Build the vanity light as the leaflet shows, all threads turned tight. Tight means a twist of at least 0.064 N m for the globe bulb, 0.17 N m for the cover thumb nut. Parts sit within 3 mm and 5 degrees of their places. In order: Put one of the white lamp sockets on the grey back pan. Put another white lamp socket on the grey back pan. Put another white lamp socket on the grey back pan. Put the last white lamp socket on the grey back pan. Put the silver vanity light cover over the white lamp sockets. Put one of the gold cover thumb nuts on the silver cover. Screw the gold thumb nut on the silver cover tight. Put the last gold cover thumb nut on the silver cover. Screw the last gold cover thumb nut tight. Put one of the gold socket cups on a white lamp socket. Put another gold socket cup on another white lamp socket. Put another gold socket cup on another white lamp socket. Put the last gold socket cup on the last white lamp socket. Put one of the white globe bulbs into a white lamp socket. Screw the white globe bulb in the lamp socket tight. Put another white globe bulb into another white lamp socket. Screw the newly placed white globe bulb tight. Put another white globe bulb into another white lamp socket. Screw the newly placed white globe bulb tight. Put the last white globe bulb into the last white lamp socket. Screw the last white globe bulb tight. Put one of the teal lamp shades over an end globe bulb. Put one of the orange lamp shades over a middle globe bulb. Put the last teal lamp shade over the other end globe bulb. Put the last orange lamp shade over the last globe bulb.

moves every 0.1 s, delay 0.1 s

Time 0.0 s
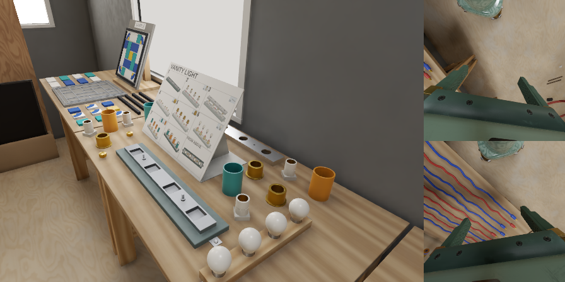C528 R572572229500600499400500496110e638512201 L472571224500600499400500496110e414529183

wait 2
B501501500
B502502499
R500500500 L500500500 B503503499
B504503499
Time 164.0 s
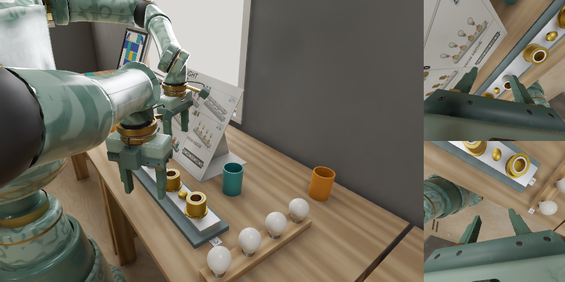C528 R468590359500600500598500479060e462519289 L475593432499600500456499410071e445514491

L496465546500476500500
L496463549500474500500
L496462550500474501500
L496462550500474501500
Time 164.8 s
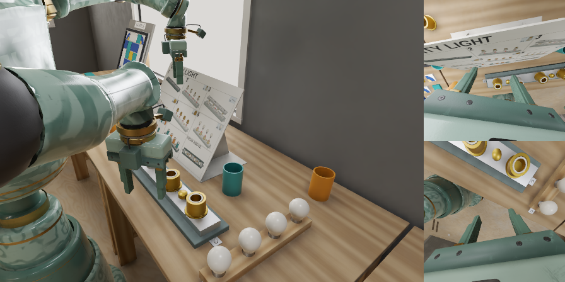C528 R468590359500600500598500479060e462519289 L472562474500600499531499405071e417495517

L495476559500470501500
L495480559501469501500
L496484561501467501500
L496488561501467501500
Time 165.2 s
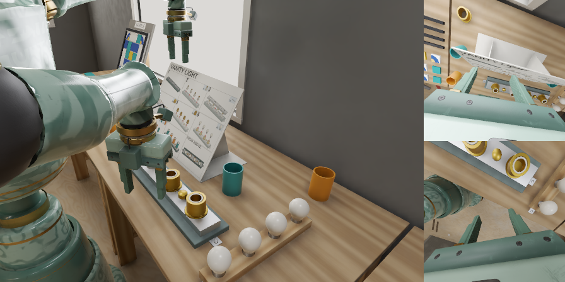C528 R468590359500600500598500479060e462519289 L470552499500600499570499429071e402494523

L495494563501467500500
L495501563501466500500e489502503
L495514559500465500500
L496527554501465500500
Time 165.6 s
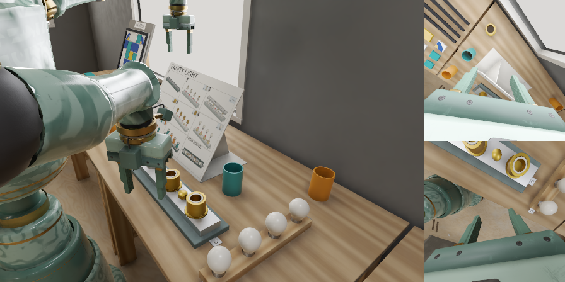C528 R468590359500600500598500479060e462519289 L468551526500600499596499472071e395496525

L497540545501470501500
L498550537501476500500
L498556527501487500500
L498559520
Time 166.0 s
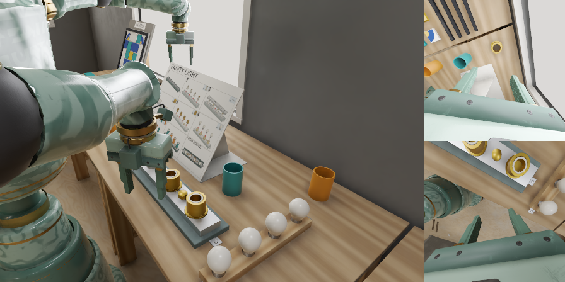C528 R468590359500600500598500479060e462519289 L466570543500600499599500512071e397500525

L500561514
L500562510
L500559506
L500553503
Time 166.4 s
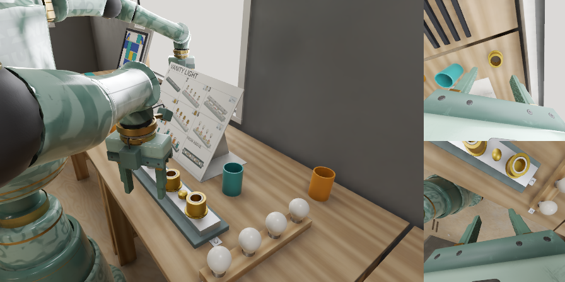C528 R468590359500600500598500479060e462519289 L466596549499600499599501514071e404509523

L500540501
L500526500
L500512500
L500504499
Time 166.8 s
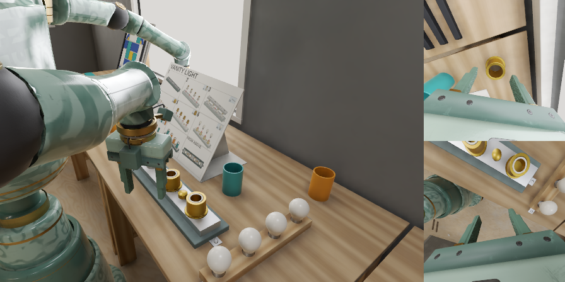C528 R468590359500600500598500479060e462519289 L466611549500600499599500514071e411519520

hold
hold
L501509501
L501519501
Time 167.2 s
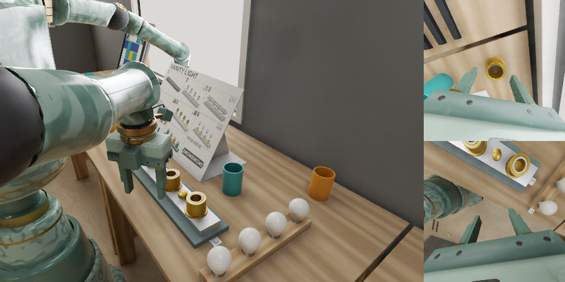C528 R468590359500600500598500479060e462519289 L466612549500600500599500513071e411519520

L501522501
L500519500501500500460
L500511499501500500460
L499503500500500499460
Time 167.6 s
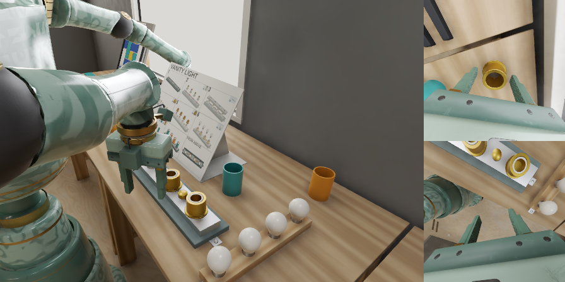C528 R468590359500600500598500479060e462519289 L466621549500600500599500513057e415526516

L500499500500500499460
L500498500500500500490
L500488500500500500490
L500476500500500500490e493479509
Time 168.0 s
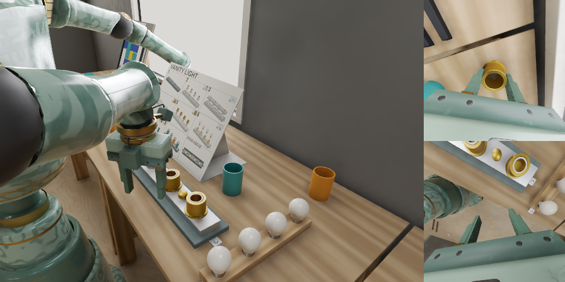C528 R468590359500600500598500479060e462519289 L466620550500600500599500513046e415527516

L499459500
L499446498
L498438496
L498436495
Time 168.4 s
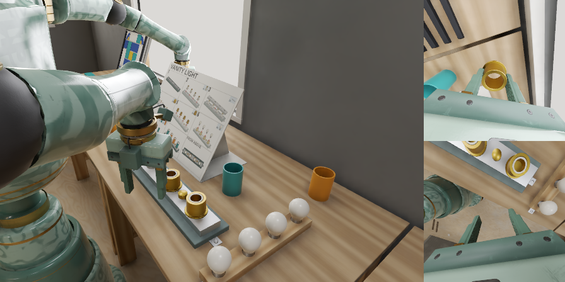C528 R468590359500600500598500479060e462519289 L466601549501600500599499513046e408515521

L499434493e479473507
L499435489
L499437485
L499438481
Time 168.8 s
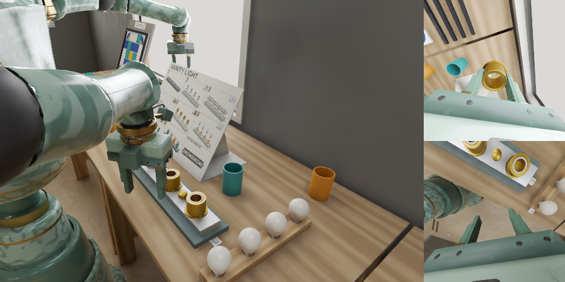C528 R468590359500600500598500479060e462519289 L466573545501600500599499513046e399504525

L499440473
L498446465
L498457454
L499469445e499486498
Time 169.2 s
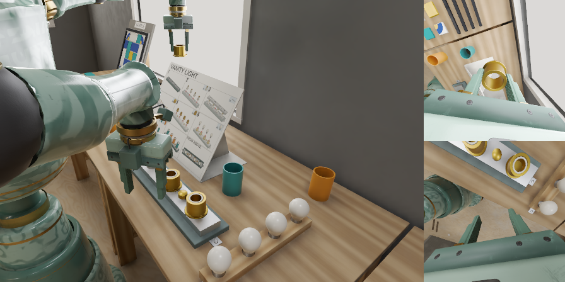C528 R468590359500600500598500479060e462519289 L466549532501600500599499513046e394498526

L499484439e503486497
L499497436
L499506435
L499511435
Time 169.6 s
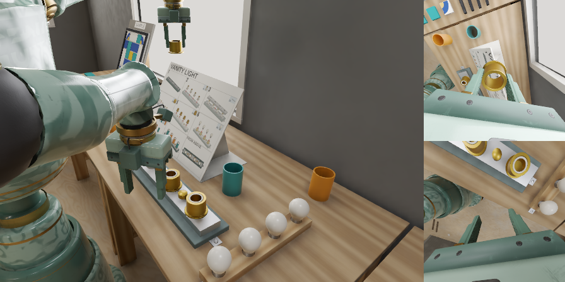C528 R468590359500600500598500479060e462519289 L466544506500600501599499513046e395493525

L498517437
L498522438
L499526439e533492485
L499530441
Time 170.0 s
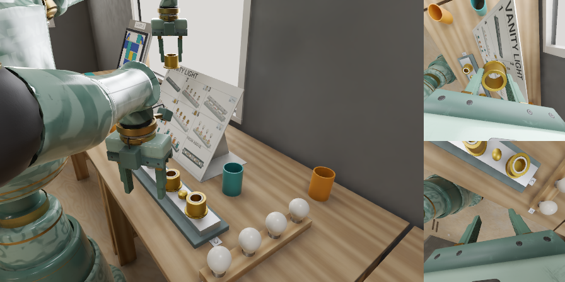C528 R468590359500600500598500479060e462519289 L466552479500600501599500513046e405490521

L499533443
L499536445
L499539447
L499540447
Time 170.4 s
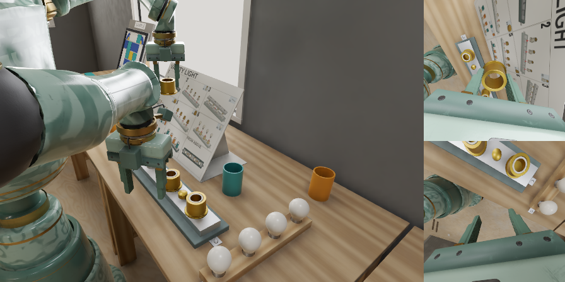C528 R468590359500600500598500479060e462519289 L466567455500600501599500513046e423489512

L499540447
L499540447
L498538450
L498536455
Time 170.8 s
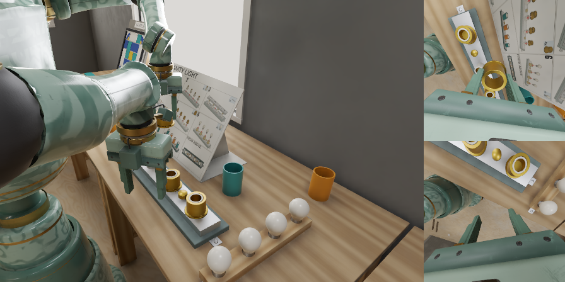C528 R468590359500600500598500479060e462519289 L466585433500600501599500513046e441497496

L499529469
L499521483
L499511493
L499503498
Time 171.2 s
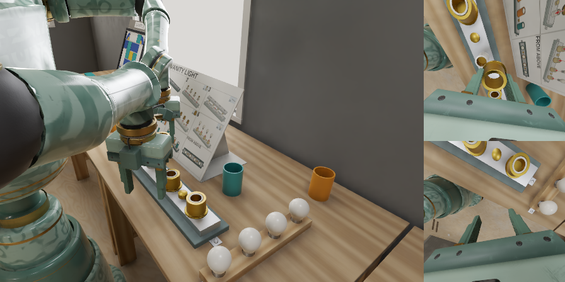C528 R468590359500600500598500479060e462519289 L465596422500600501599500513046e449506484

L500500499
hold
hold
hold
L493502502499500504500
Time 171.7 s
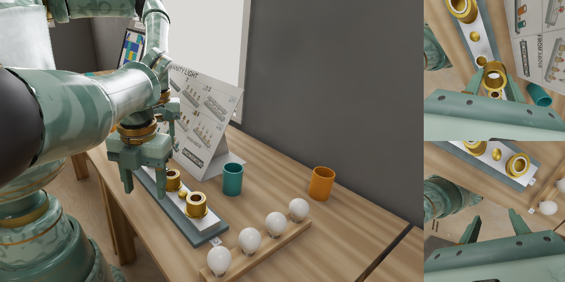C528 R468590359500600500598500479060e462519289 L465596422500600501599500513046e449507483

L487506503499500508500
L483508504499500511500
L481508505499500511500
L487509503499500507500
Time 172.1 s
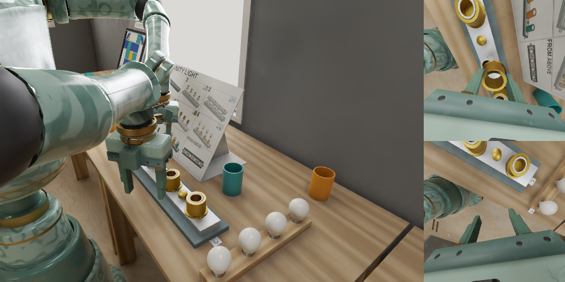C528 R468590359500600500598500479060e462519289 L461599423490599499599510513046e449509485

L495509501
L496506499
L494503499500500497500
L495502500501500492500
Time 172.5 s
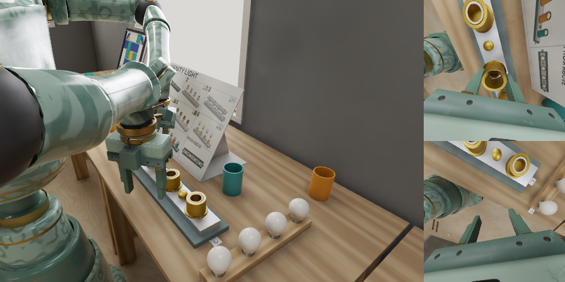C528 R468590359500600500598500479060e462519289 L457602424483599498598517513046e448512485

L497502500502500489500
L498505500501500491500
L499508499500500494500
L499513500500500497500
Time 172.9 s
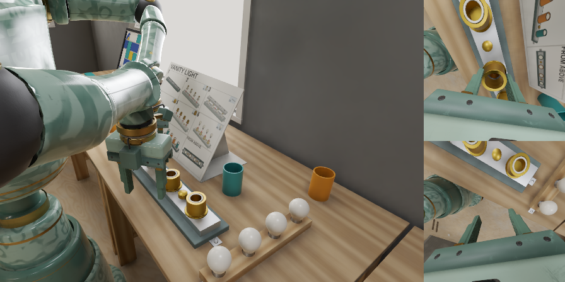C528 R468590359500600500598500479060e462519289 L456604424497600500599503513046e448512486

L500516500
L500516500
L500513500
L499508500
